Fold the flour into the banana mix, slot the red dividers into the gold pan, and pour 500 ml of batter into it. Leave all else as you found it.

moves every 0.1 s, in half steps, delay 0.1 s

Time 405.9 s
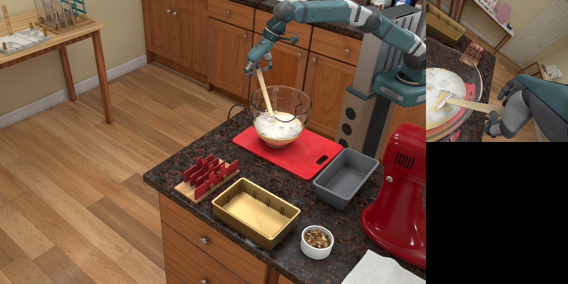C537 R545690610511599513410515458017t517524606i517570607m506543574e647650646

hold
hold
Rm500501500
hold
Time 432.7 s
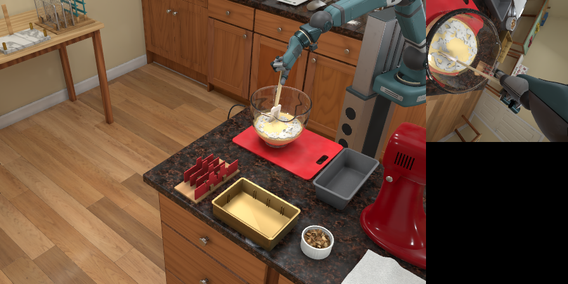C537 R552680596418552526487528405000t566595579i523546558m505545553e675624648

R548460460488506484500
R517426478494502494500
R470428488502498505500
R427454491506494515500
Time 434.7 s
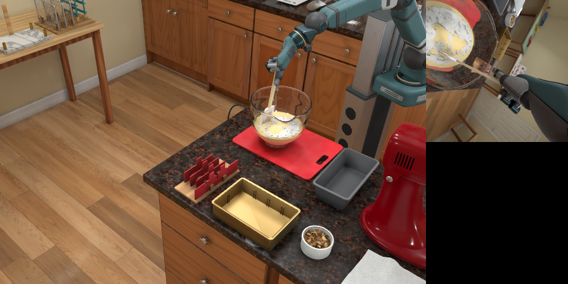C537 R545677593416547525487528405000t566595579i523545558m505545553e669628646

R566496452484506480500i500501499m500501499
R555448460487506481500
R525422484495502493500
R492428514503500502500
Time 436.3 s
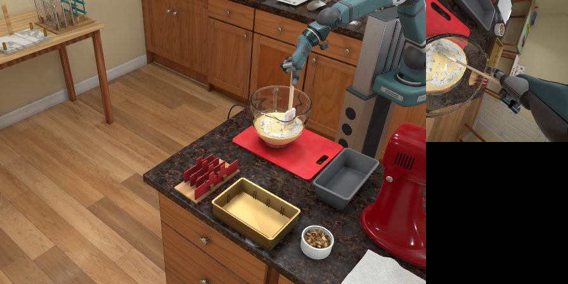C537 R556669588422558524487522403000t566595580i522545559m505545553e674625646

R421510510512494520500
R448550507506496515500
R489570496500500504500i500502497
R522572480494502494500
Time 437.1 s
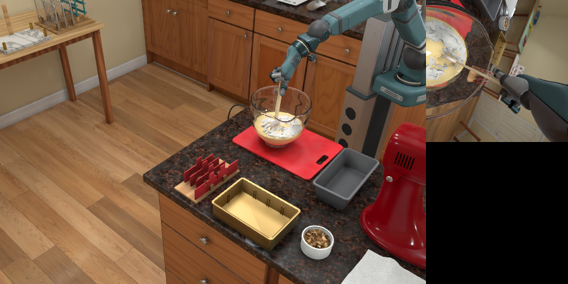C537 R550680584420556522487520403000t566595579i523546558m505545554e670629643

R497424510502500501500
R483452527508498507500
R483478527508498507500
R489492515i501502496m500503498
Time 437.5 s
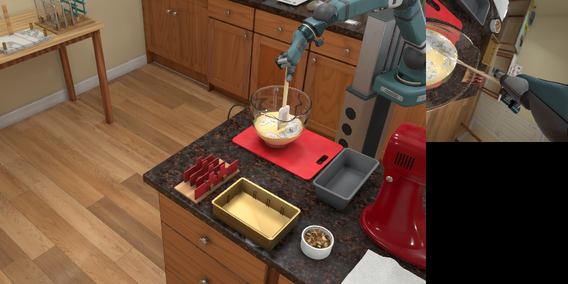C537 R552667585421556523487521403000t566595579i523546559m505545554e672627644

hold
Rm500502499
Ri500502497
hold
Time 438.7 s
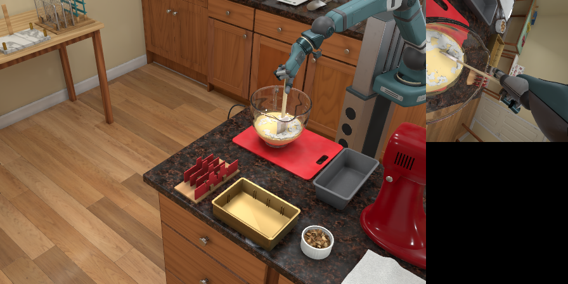C537 R550681586420555523487522403000t566595579i523545558m505545553e670629644

R443458544514494519500
R466428532509498512500
R499420513503500502500i500501499
R543444501496504491500i500502497m500502498
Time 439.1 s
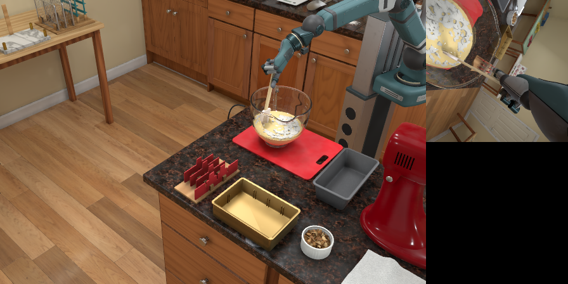C537 R541674593414545525487528405000t566595579i523545559m505545554e667630645

R573482493489506482500i500501499m500501500
R578518491490506481500m500501499
R564546492494506483500
R530566501
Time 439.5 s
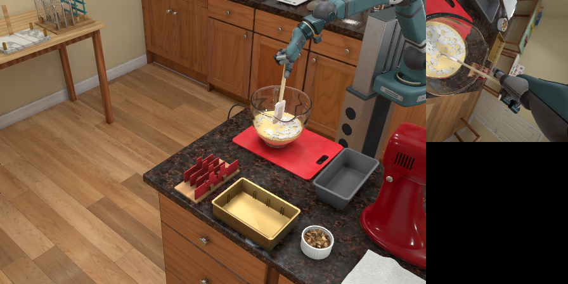C537 R554668592420554525487525404000t566595579i523546559m505545554e675624648

R497570510502500501500i501502496m500503498
R461542529509496512500
R442500543515494518500m500502498
R452450537513496514500i500501499m500501499
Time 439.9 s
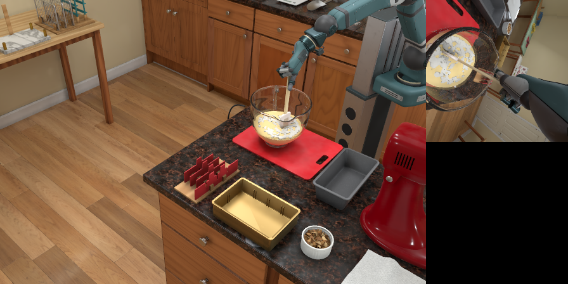C537 R554680594420554526487526404000t566595579i523546558m505545553e675624648

R474424518507498508500
R496430479497500501500i500502497m500502499
R506462444488502493500i500501499m500501500
R511496419484502488500
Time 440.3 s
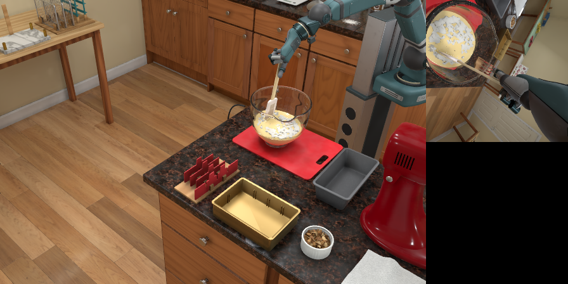C537 R548668597416548526487530405000t566595579i523546559m505545553e673625648

R512520417484504488500i500501499m500501499
R509552443488502493500m500501499
R499576477496500500500i500502496m500502498
R475564511504498509500i500501499m500501500
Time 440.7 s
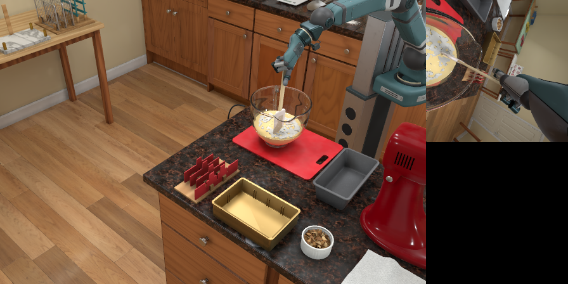C537 R550674582420556522487520403000t566595579i523546559m505544553e669630642

R454528534512496516500
R449478538514496517500m500501500
R459442532512496516500i500501499m500501500
R492428518504500505500i500501496m500502498
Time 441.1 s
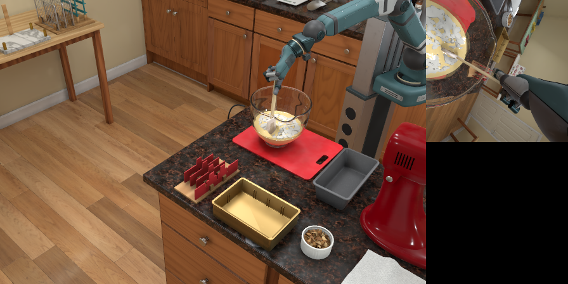C537 R542678587416548523488525404000t566595579i523546559m505545554e666632643

R527438501496502495500i500501499m500501500
R561466486490504485500i501501496m500502498
R581502479487506479500i500501499m500501500
R564542483490506481500
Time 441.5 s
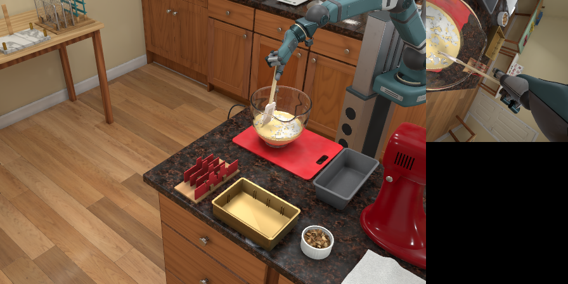C537 R546667588417550523487524404000t566595579i523546559m505545554e669629644

R534566489494504490500m500501499
R490560485498500499500m500501499
R459536484501498507500i501501496m500502498
R439512507508496514500
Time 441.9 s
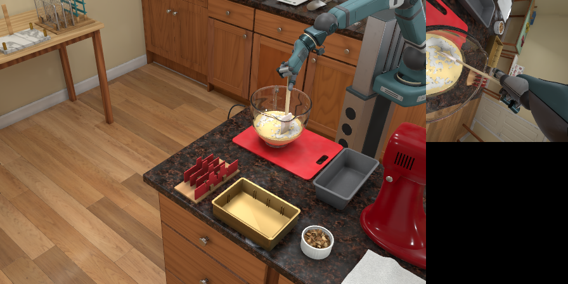C537 R554677585422558522487520403000t566595579i522546559m505544554e672627644

R442498538515494518500i500501499m500501500
R483492564515496513500i500501499m500501500
R528496569510500503500i500502497m500502499
R564500534499504490500i500501499m500501500
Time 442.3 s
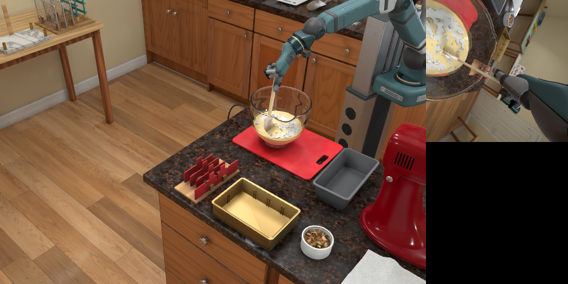C537 R544678591416548524488527404000t566595579i523546559m505544554e668630645

R570506489490506481500
R544502454487504481500i500501499m500501499
R513488441488504489500
R495456460i501502496m500503498
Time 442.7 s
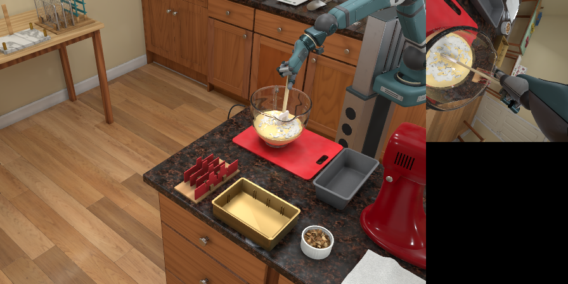C537 R556679591421556524487524404000t566595580i522546559m505545554e675624647

R492430486497500501500
R484434507502498505500
R476460519505498507500
R479486513506498506500
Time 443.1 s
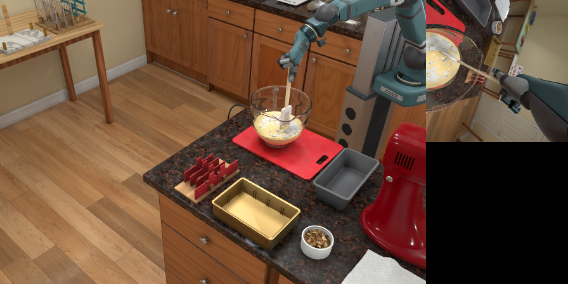C537 R554667587421557523487521403000t566595579i523545558m505545553e674626645

hold
Rm500502499
hold
hold
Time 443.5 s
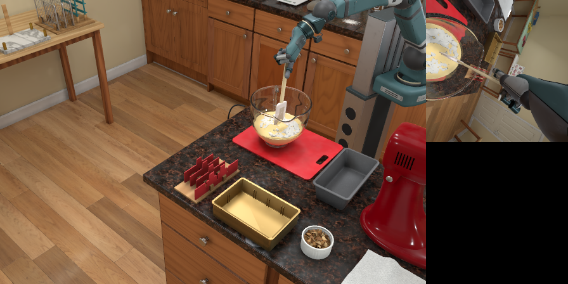C537 R552665588420555524487523404000t566595579i523545558m505545553e673626646

R500500500
hold
R494500506501500503500
R480500516505498507500
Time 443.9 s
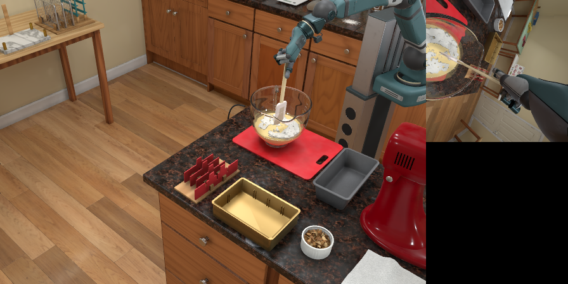C537 R551665589420555524487523404000t566595579i523545558m505545553e673626646

R467512525508496511500
R465538526509496512500
R477564517
R499578502500500500500
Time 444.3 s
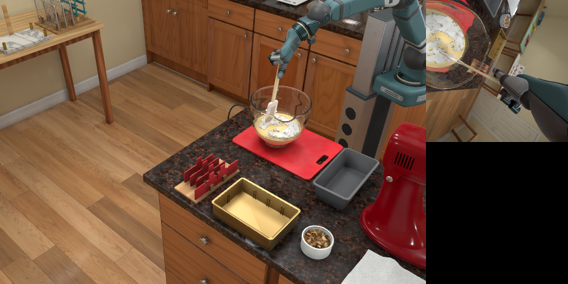C537 R546669593416548525487527405000t566595579i523545558m505545553e670627646

R526570482493502492500
R554540461486504483500i500501499m500501500
R564500451484506480500
R556454458486506483500
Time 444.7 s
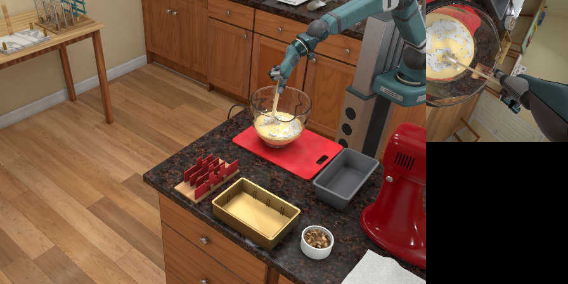C537 R550682590419553524487524404000t566595579i523545558m505545553e671628645

R530426480
R501428514502500501500
R476448544511496509500
R459474564517496514500i500503496m500503498
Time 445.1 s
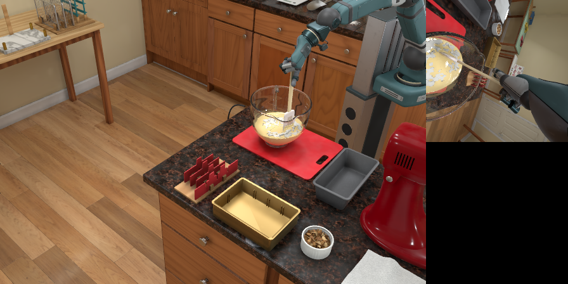C537 R557671586422559523486520403000t566595580i523545559m505545554e675625646

R460508563516496516500
R476550542510498510500
R502574513503500502500i500502497
R530566483494502490500m500502499
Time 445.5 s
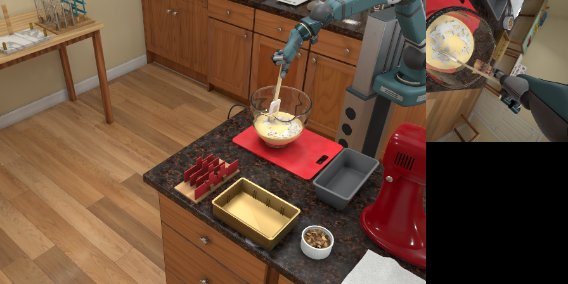C537 R550672598417549526487529405000t566595579i523546558m505545553e674625649

R549534466488504484500
R554486461486506483500i500501499m500501500
R537450466489504487500
R503430479496500495500m500501499
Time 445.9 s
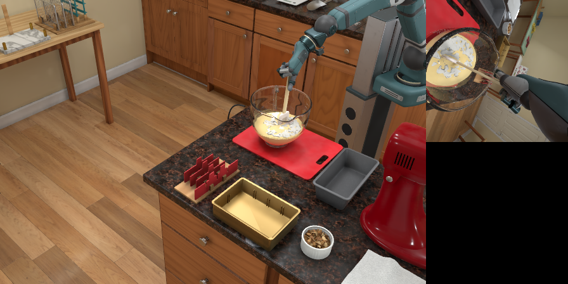C537 R558679592422557525487524404000t566595579i522545558m505545553e677623648

R463436488502498508500
R424458492506494517500
R413492492507494520500i501502497m500502499
R430532493506496517500m500503499
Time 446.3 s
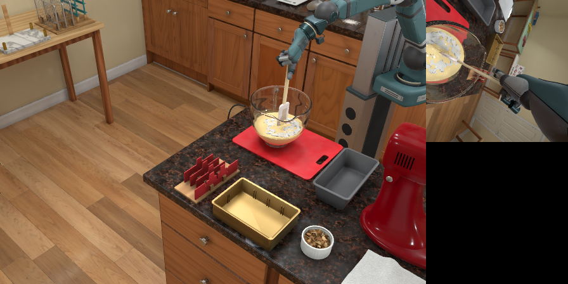C537 R551667590419554524487524404000t566595579i522545559m505545553e673626646

R464558491
R502570485497500501500
R531558474491502491500i500502497
R552522460486504483500
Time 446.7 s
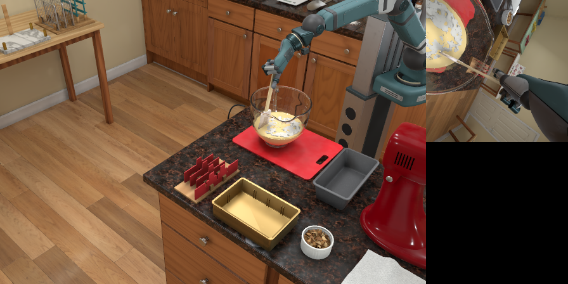C537 R542676587416548523488525404000t566595579i523545558m505545553e666632643

R553480459486504483500i500501499m500501499
R536440477
R509424509500500500500
R484444548509498508500
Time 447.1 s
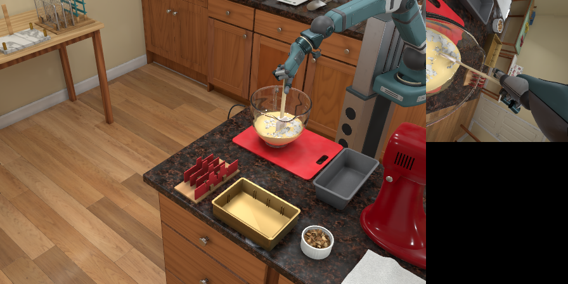C537 R551674581421558521487519403000t566595579i523545559m505545553e670629642

R471478571515496513500
R472514569517496514500
R482542549511498509500
R498570520503500502500i500502497m500502499
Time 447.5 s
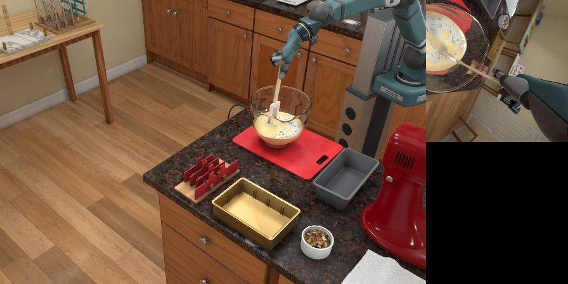C537 R547668593416549525487527404000t566595579i523545559m505545553e671627646

R520574493497502494500
R549550466488504484500
R563506453484506480500i500501499m500501500
R555458460486506483500
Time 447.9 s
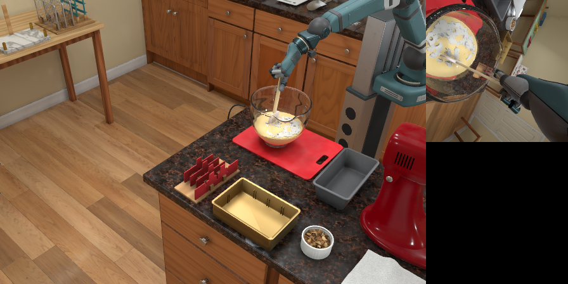C537 R551681592419552525487525404000t566595580i522546558m505545553e672626646

R524430477
R485430498501500503500
R451448514508496511500
R429476524513494519500i501501497m500502498
